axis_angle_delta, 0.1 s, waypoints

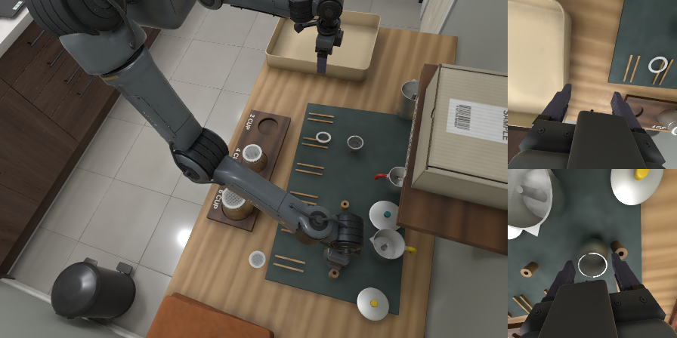R 504 -333 71, 1 0 -100, 0 -100 0, 70. L 313 250 168, 0 0 -100, 0 -100 0, 76. Base. Camera 454 -540 970, -26 38 -89, 93 34 -13

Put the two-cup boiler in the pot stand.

right position: 0.0 0.0 0.0; rotation: 0.24 0.75 0.61 0.7; gripper: 4.7
left position: 0.1 0.0 0.0; rotation: 0.33 -0.32 -0.89 0.3
base: 0.0 0.0 0.0
